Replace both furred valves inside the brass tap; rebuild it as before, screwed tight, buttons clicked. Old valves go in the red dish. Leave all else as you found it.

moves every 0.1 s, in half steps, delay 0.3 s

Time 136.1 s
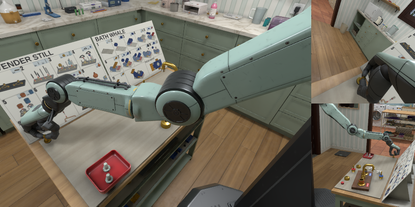C540 R400628351496600501401496512000t522540628i525566630m508553582r487549574e514558325

R592462574m500501498r500501497
R597466579
R599470578
R601470579m500501499r500501499
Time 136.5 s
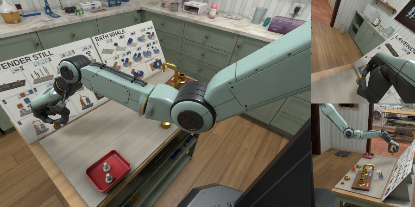C540 R412616360495600501401495512000t522540628i525566630m508553577r487550570e524567327

R601470579
R599470580
R599470580
R599468580
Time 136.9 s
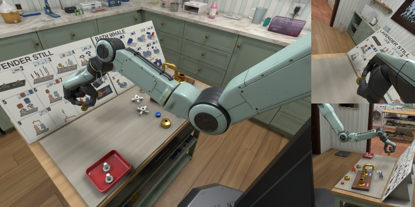C540 R434609377495600501401495512001t522540628i525566630m508554576r487551568e537573332

R600468582
R600470582
R601470579
R601470579
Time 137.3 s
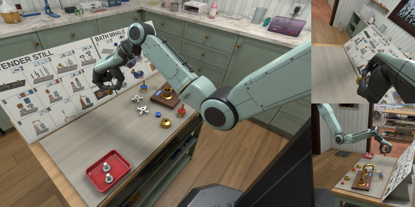C540 R456602394495600501401495512001t522540628i525566630m508554576r487551567e547575338

R600468582
R600468582
R602474581
R602478581
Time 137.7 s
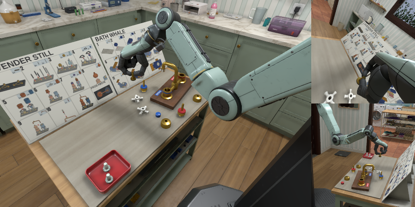C540 R478595411495600501401495512001t522540628i525566630m508554576r487551567e554574347

R601484579499502498500
R601488579
R599494580
R599500578
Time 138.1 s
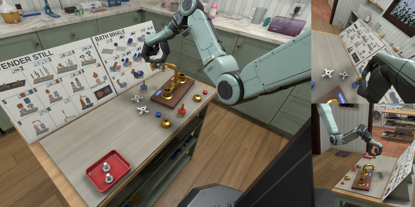C540 R500590429495600501401495512001t522540628i525566630m508554576r487551567e562570358

R589520571
R573550558
R553580541
R534598526
